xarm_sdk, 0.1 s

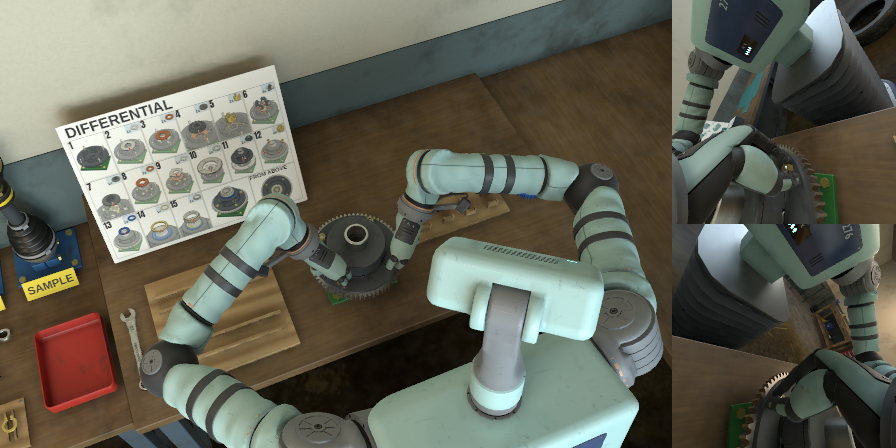R 416 -36 95, 12 12 -98, -71 71 0, 0, tips 13 30 104, 15 41 103, 5 37 63. L 425 87 96, 12 -12 -99, 72 70 0, 4, tips 13 -31 105, 14 -57 107, 6 -36 63. Base. Camera -86 269 1180, 49 -18 -85, -37 -93 -1
right.set_servo_cartesian([416.2, -36.2, 94.7, 180.0, 10.0, -135.1])
right.set_gripper_position(0)
right.move_thumb(12.8, 30.1, 104.4)
right.move_index(14.7, 41.4, 103.2)
right.move_middle(4.9, 37.0, 62.6)
left.set_servo_cartesian([425.3, 86.8, 95.6, -179.7, 9.8, 134.4])
left.set_gripper_position(38)
left.move_thumb(12.7, -30.6, 104.7)
left.move_index(13.6, -57.4, 107.4)
left.move_middle(5.5, -36.3, 62.6)
base.move(0.0, 0.0, 0.0)

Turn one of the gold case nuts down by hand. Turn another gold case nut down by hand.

right.set_servo_cartesian([404.5, -20.8, 94.2, 180.0, 10.0, -135.1])
right.move_thumb(13.1, 30.5, 104.2)
right.move_index(12.7, 50.4, 106.2)
right.move_middle(4.9, 36.9, 63.1)
left.set_servo_cartesian([423.1, 94.6, 94.2, -179.9, 9.9, 134.5])
left.set_gripper_position(1)
left.move_thumb(12.7, -29.6, 104.7)
left.move_index(13.6, -46.4, 105.4)
left.move_middle(5.5, -36.2, 62.7)
base.move(0.2, 0.1, 0.0)
